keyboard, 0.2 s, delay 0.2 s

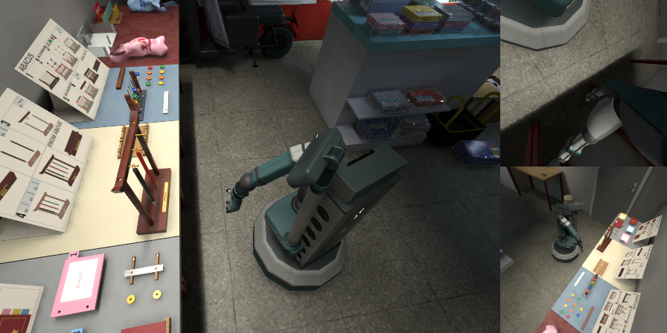R -74 1059 581, -58 64 51, 7 66 -75, 72, tips 15 -13 123, 15 106 124, 6 43 74. Base. Camera 1576, 3 80 60, 100 -4 0

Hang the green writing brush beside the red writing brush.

> a18 f35 s5 k4 e7 x30 thumb 0 6 -4 index 1 -9 -14
